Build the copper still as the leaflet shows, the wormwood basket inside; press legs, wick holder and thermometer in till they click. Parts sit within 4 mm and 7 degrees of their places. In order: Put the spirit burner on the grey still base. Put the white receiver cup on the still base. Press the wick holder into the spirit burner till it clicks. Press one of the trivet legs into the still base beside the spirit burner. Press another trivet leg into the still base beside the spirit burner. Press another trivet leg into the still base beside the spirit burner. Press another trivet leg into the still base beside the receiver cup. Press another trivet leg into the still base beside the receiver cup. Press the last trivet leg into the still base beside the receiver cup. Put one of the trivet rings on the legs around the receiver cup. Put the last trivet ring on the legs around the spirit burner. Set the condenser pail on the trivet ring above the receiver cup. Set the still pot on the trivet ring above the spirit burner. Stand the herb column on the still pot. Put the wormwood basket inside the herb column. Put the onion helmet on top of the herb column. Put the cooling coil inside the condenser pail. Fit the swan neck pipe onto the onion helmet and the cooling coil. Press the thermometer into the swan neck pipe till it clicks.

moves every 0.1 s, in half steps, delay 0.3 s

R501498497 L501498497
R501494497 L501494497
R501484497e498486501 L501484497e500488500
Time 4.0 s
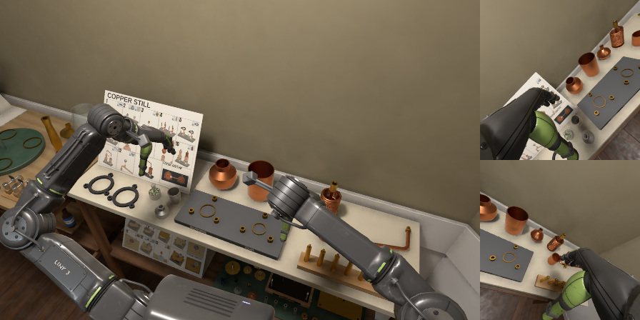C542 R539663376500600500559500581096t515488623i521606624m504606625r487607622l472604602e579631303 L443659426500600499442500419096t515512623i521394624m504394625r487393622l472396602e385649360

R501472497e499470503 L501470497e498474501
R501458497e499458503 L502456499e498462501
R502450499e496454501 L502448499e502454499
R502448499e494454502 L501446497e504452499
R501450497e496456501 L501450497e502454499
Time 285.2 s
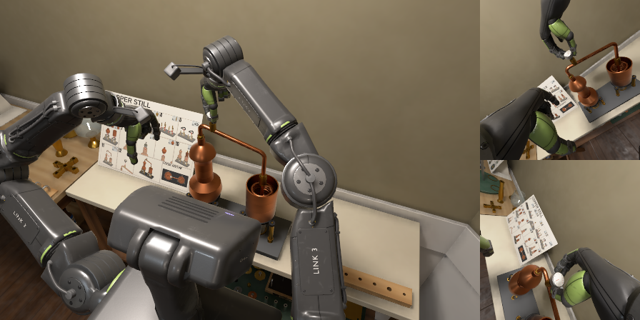C542 R486618426501600498476502597025t515527624i524567625m506567625r490543556l478542551e533601348 L447625401499600500463500407054t515500624i515405625m506457574r490460566l479460560e375619373

R502506495t503528489i498486496m499485494
R502516495t503529489
R503522497502500499500t503529489i498485496m500483494r500500499
R503526497i498484495
R501524497
R501514497
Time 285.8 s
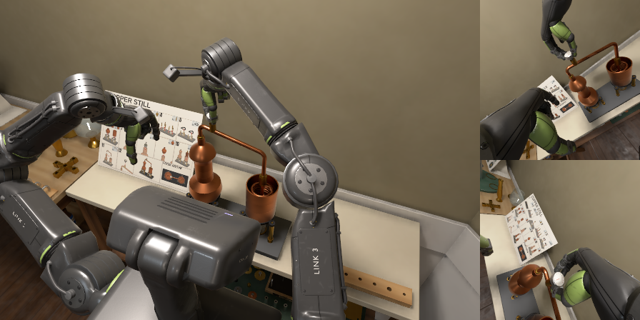C542 R486619426502600498477502597023t516529624i524567625m506567625r490543557l478542551e534601348 L446625401499600500463500407054t515500624i515405625m506457574r490460566l479460560e375619373

R501506497
R501498497
R501498497497500499500
hold
hold
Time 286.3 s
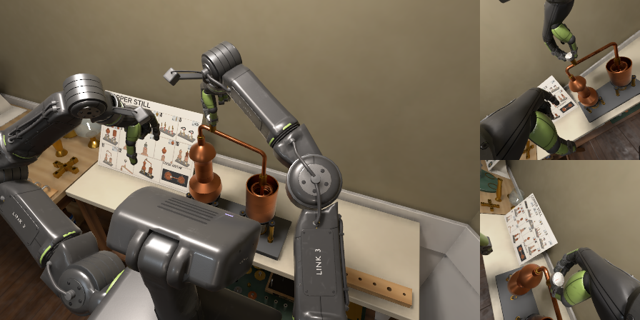C542 R486620426502600499477502597023t516528624i525566625m507567625r490543556l478542551e535602349 L446625401499600500463500407054t515500624i515405625m506457574r490460566l479460560e375620373

Rt501523492i497489497m499488495
Rt500508498i499496499m500496499
Rt500499500i500501500m500501500
Rt500497500i501503500m500503500
Rt500496500i500505500m500505500
Rt500490500i499510500m500509500r500498504l500498504
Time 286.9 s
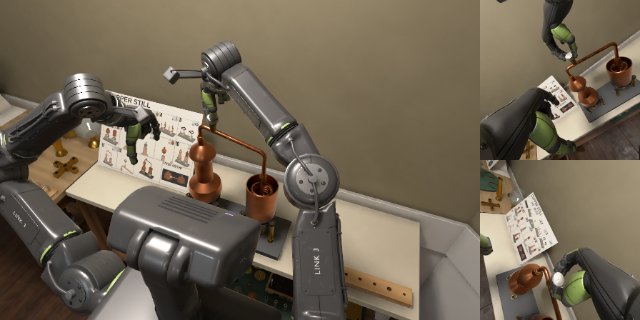C542 R486620426502600498477502597025t516527624i525567625m506567626r490543556l478542551e534602349 L446625401499600500463500407054t515500624i515405625m506457574r490460566l479460560e375619373

Rt500492500i499507500m500507500r500499504l500499503
Rt500496500i499503500m500503500r500498507l501498505
R500496496l500500503
R500486496r500499505l500500503
R504476494r500500502l500500502
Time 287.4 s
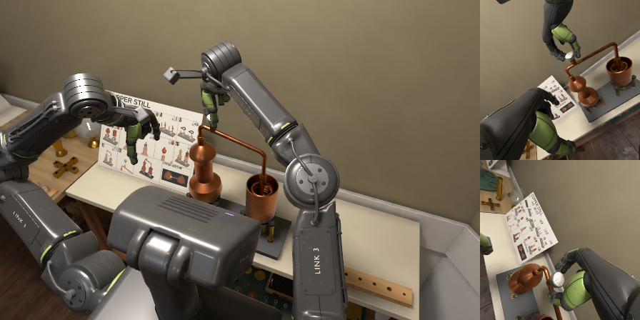C542 R486620426503600498477503597044t516518624i524576625m506577626r490542560l478540554e534602349 L447625401499600500463500407054t515500624i515405625m506457574r490460566l479460560e375619373

R517466478r500500502
R532462458t499494500i500506500m500506500l501500501
R549462440t499482500i500518500m500518500l501500501e569468469
R559466428i500517500e580464458
R563470424l500499501e580470453
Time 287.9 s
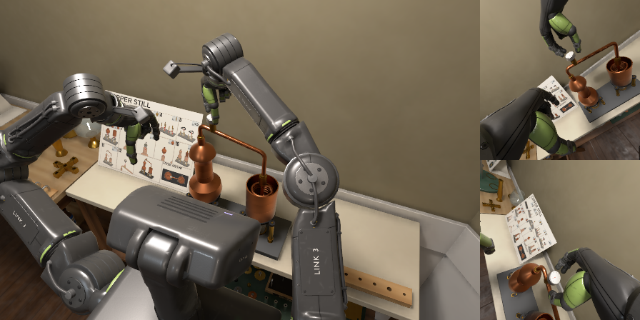C542 R487615423503600498477503597043t515518624i524576625m506576626r490540565l478540558e534600347 L446625401499600500463500407054t515500624i515405625m506457574r490460566l479460560e375619373

R561474422e575480456
R557476424e570486455
R559478423
R561486422
R560500425
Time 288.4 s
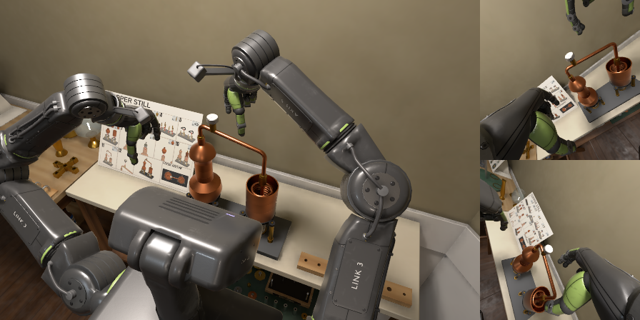C542 R503607405502600498477502597079t514500624i524594625m506594626r490540566l479539559e556592336 L447625401499600500463500407054t515500624i515405625m506457574r490460566l479460560e375620373

R550520438
R537534454
R520534476
R505524491
R499512498
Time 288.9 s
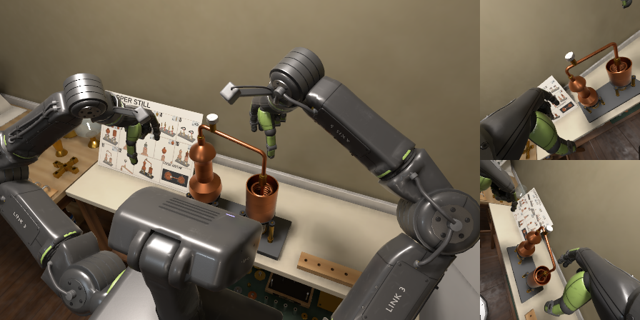C542 R517608386502600498477502597079t514500624i524594625m506594626r490540566l479539559e575593324 L447625401499600500463500407054t515500624i515405625m506457574r490460566l479460560e375620373

hold
hold
hold
hold
hold
